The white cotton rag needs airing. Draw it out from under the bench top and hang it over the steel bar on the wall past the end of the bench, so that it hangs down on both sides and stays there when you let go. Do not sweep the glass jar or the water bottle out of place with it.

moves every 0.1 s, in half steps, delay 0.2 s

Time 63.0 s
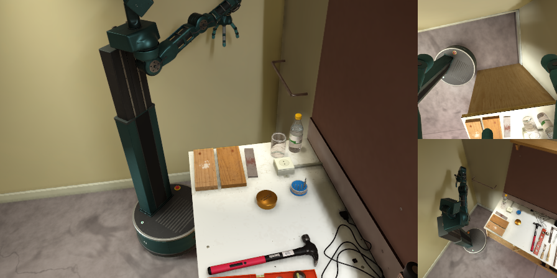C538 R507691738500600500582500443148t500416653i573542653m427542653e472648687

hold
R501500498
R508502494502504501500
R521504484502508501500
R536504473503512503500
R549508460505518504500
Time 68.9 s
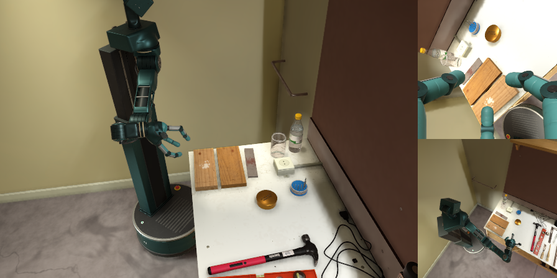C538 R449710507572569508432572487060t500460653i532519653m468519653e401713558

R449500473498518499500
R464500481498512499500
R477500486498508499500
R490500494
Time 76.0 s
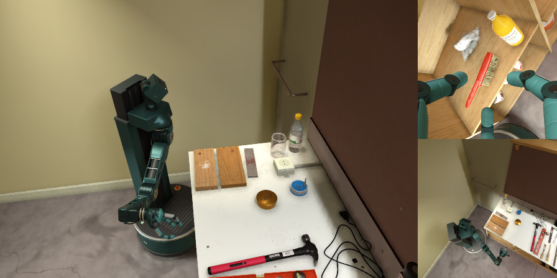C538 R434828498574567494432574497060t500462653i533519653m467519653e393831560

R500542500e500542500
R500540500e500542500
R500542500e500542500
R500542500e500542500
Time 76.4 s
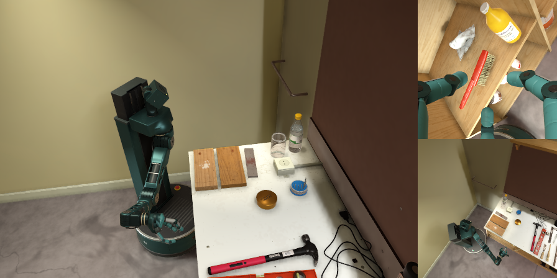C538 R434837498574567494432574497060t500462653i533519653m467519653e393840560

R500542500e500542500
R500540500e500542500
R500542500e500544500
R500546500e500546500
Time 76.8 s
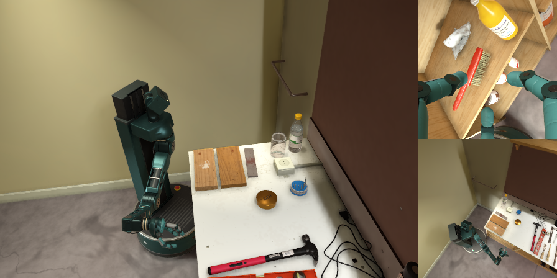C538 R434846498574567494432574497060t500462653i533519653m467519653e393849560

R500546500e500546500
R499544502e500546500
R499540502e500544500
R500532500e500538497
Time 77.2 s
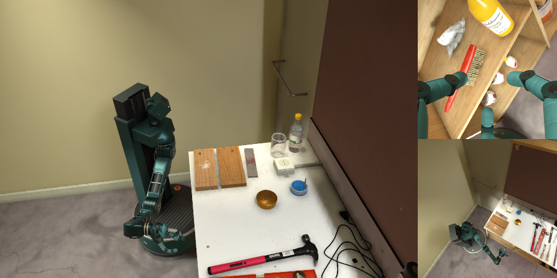C538 R434856498574567494432574497060t500462653i533519653m467519653e393859560

R500522500e500526497
R502512501e500514500
hold
hold
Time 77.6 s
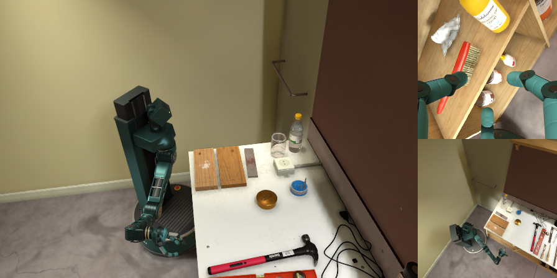C538 R434862498574567494432574497060t500462653i533519653m467519653e393865559

hold
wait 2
R508502499500500503500
R520502498500498503500
R536500501500494503500
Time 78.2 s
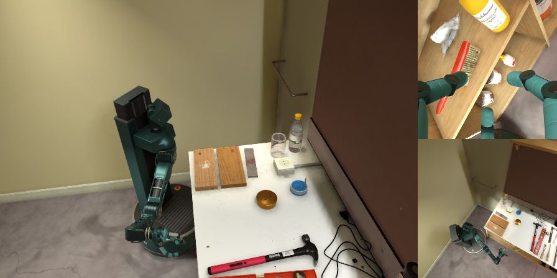C538 R434862498573568494432573497060t500462653i533519653m467519653e393865559

R550500503500494503500
R568500502500492503500
R584502505501490506500
R594502508501488506500
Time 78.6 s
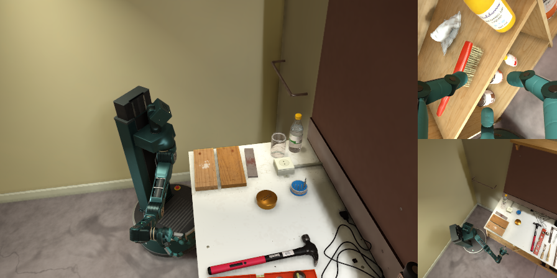C538 R443863498572569497431572494060t500462653i533519653m467519653e399864558

R600500511499490504500
R605500512498490506500
R606502513498490506500
R603504513501492506500
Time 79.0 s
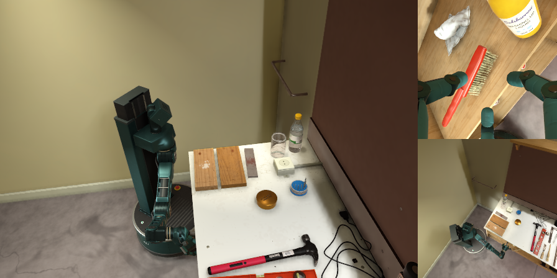C538 R464863500569572503429569489060t500462653i533519653m467519653e413862556

R602504515501492506500
R602506518499492504500
R601510519499494504500
R601514519501496506500
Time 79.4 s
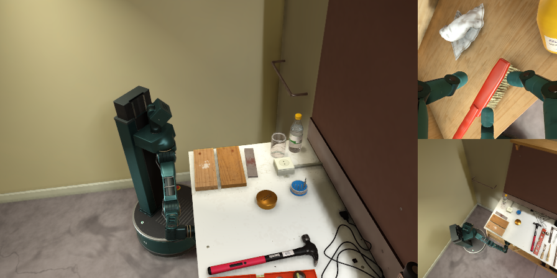C538 R486864504565575507426566483060t500462653i533519653m467519653e426858556

R601518519502498507500
R601522522502500507500
R599526525502500507500
R596528528502502507500
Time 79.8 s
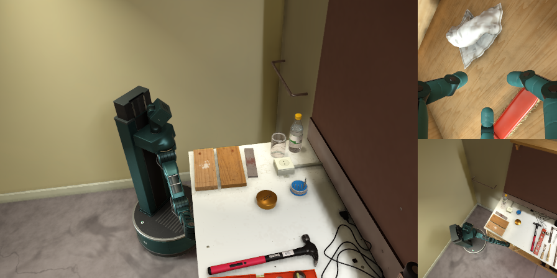C538 R509867508561578510424562482060t500462653i533519653m467519653e440853559

R593528528501504506500
R588528529501504506500
R579526530501504506500
R565520525499504504500
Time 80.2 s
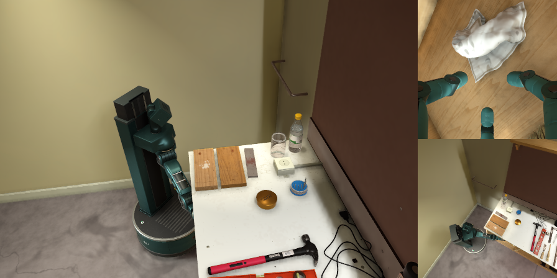C538 R529874514557581511420558484060t500462653i533519653m467519653e452848563

R550518521499504504500
R534512515
R522508511499502502500
R512502505
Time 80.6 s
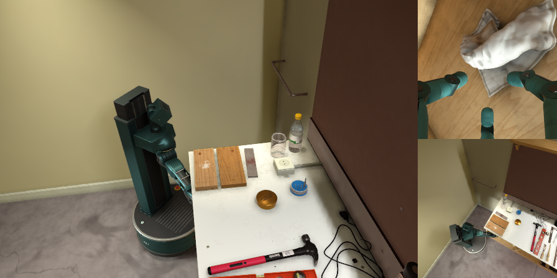C538 R542878520554583509418555486060t500462653i533519653m467519653e459843566

hold
hold
hold
R503506505
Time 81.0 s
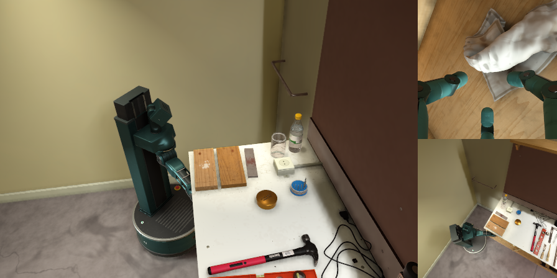C538 R544879521554584508418555486060t500462653i533519653m467519653e460843567

R505512512500502500500
R509524520
R512538523502502501500
R512548520500502503500
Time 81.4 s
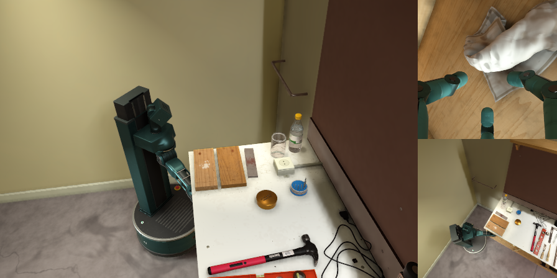C538 R545882523554584508417555487060t500462653i533519653m467519653e460849569

R508552515
R504550508500502500500
R501544506
R500536503
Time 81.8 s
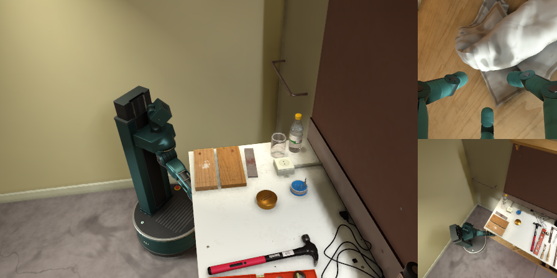C538 R547892526553584507416554488060t500462653i533519653m467519653e461856572

R502530501
R502520501
R500512500
hold
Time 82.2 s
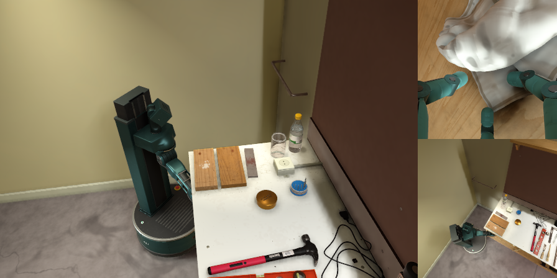C538 R547899527553584507417554488060t500462653i533519653m467519653e461857572

hold
R500502500
hold
Rt500503500i497498500m503498500
R500506500t500506500i495497500m505497500
R500510500
Rt500506500i495497500m505497500
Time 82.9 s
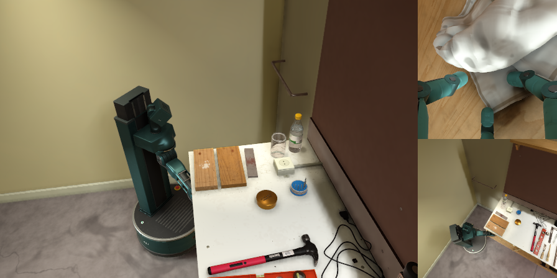C538 R547899527553584507417554488056t500463653i532518653m469518653e461857572

R500508500t500506500i495497500m505497500
Rt500506500i495497500
Rt500506500i496498500m504498500
R500506503t500505500i496498500m504498500
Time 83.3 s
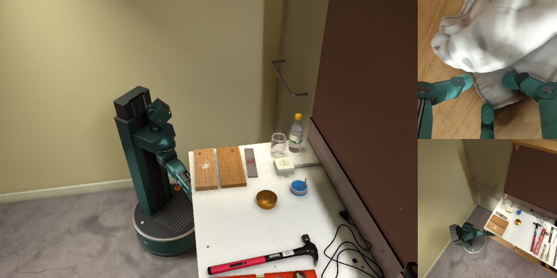C538 R547900527553584507417554488040t500471653i525514652m476514652e461856572

Rt500505500i496498500m504498500
R502506501t500505500i496498501m503498501
Rt500505500i496498501m503498501
Rt500505500i496498501m503498501
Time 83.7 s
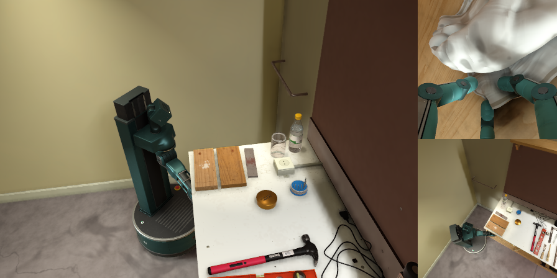C538 R547901527553584507417554488028t500478653i520511652m481511652e461857572

Rt500505500i495497500m504498500
Rt500505500i495497500m504498500
R502504501t500505500i495497500m504498500
R500504500t500505500i495497500m504498500
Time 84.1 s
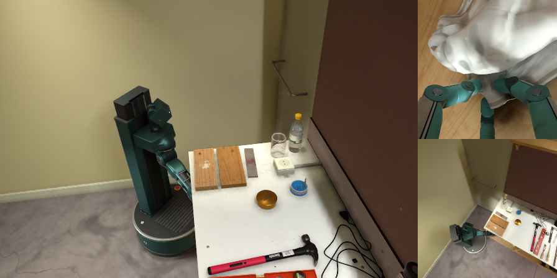C538 R547901527553584507417554488016t500485653i514508653m485508652e461856572

R500504500t500506500i495497500m504498501
Rt500506500i495497500m504498501
R502504501t500506499i495497499m504498500
Rt500507499i494497499m505497500
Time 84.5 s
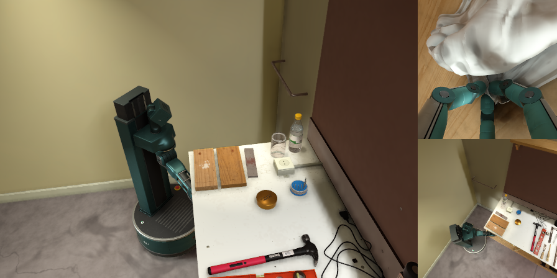C538 R547901527553584507417554488004t500490653i509505653m491505652e461856572

R502506501t500503498i498499499m506497499
Rt500505498i496498498m503498498
Rt500515492i484491490m515491490
Rt500523487i473485481m525486481
Rt500528481i467481472m531482473
Ri467481473
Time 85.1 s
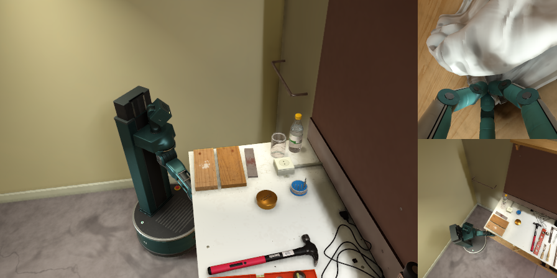C538 R547901527554584507417554488000t500493654i509505653m493504653e461856572

Rt500527482
Rm530483474
hold
R500500500
R498496499501500498500
R495490496504500495500
R492474491508502491500
R487456484510502485500
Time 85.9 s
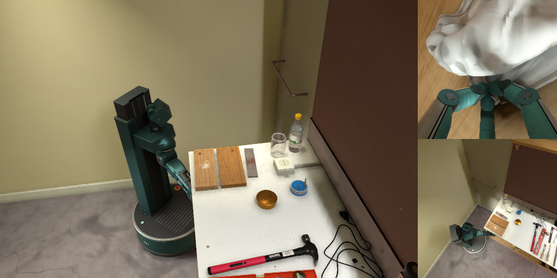C538 R547901527554584508417555489000t500494653i509505653m493504653e460857571

R478440479512502479500
R474426475513502475500
R468418476514500470500
R464410475514500467500
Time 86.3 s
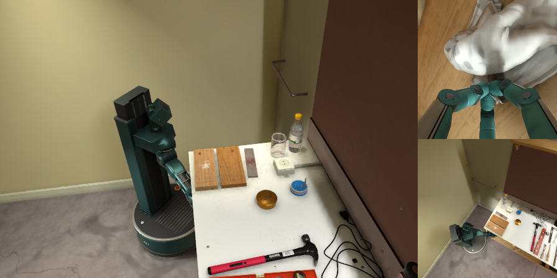C538 R544890523564575513424565495000t500494653i509505653m493504653e455858568

R458408475514502467500
R457408477514502467500
R453412479514500467500
R449414481514500467500
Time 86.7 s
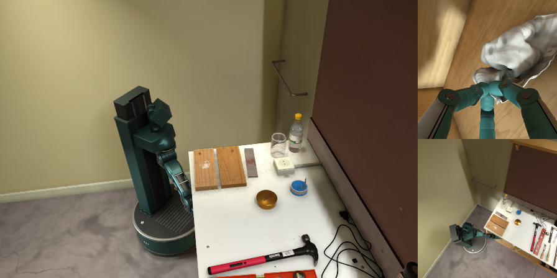C538 R537873518578559519439580502000t500494653i509505653m493504653e449859565

R444416480514502467500
R439420480514502467500
R433426481513500469500
R426432480513500469500
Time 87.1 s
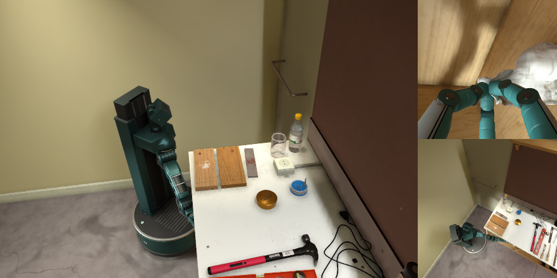C538 R525851513591533523463592513000t500494653i509505653m494504653e440861562

R417442481513502472500
R410454480513502475500
R404466480512502476500
R402476481509502479500
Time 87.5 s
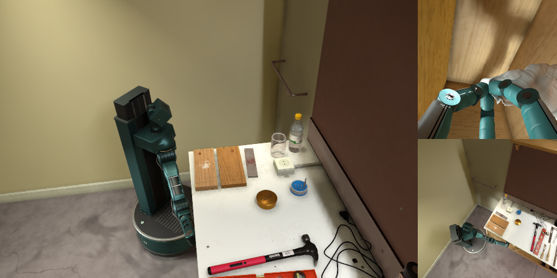C538 R508836509596511524484596522000t500494653i509505653m494504653e430864560

R399482481507502482500
R399484484507502485500
R398488485507504488500
R398490485503506490500
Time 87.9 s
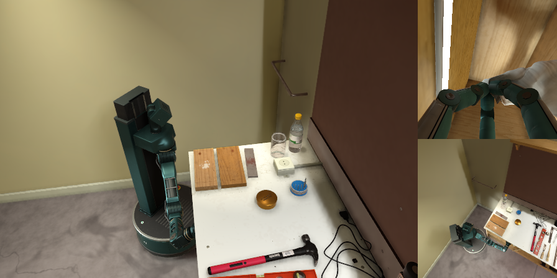C538 R486830504597495523498596529000t500494653i509505654m494504653e419868560

R397492487502506491500
R395494488504506493500
R394494490505506494500
R397494492505506494500
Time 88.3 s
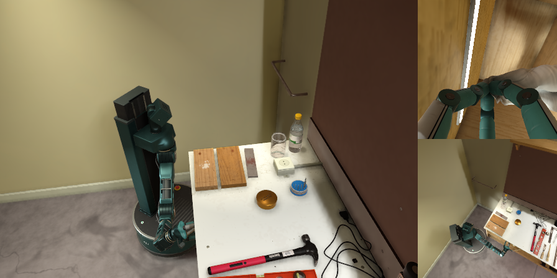C538 R464828501597487518507595532000t500494653i509505654m494504653e408870560

R403496495504508495500
R411496494504508495500
R426496495503506497500
R442496498503504497500
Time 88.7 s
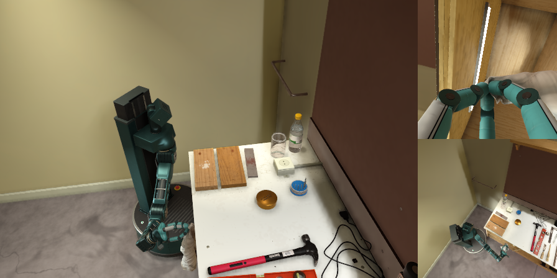C538 R442827499598483512512593534000t500494653i509505654m494504653e397870561

R460498501501504498500
R476498501501502498500
R489500501
hold
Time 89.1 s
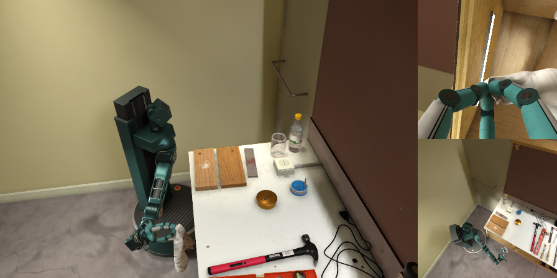C538 R430826499598481508515592535000t500494653i509505654m494504653e392870562

R500500500
hold
hold
hold
